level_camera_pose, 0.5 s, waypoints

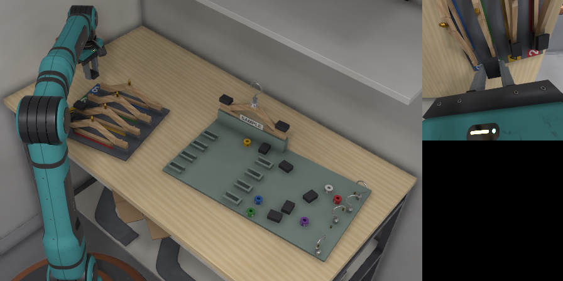R -390 1215 1590, 1 100 0, -52 0 -86, 29. Camera 1376, 2 69 72, 100 -3 0
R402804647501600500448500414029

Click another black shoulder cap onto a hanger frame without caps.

R399816649500600500454500411000
